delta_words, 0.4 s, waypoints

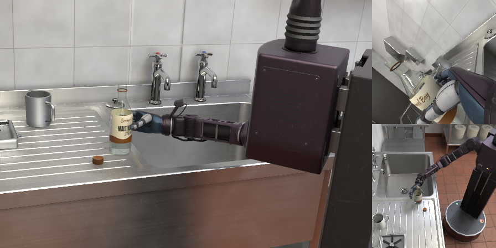R -136 595 1552, -76 0 -64, -64 0 76, 81, tips 13 -10 103, 18 89 104, 3 90 105, -11 90 102, -24 88 86. Camera 1584, 3 35 93, 100 -8 0

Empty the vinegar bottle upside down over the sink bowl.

R left 12 down 1 near 11 tipaway 0t500500500i500500500r500500500
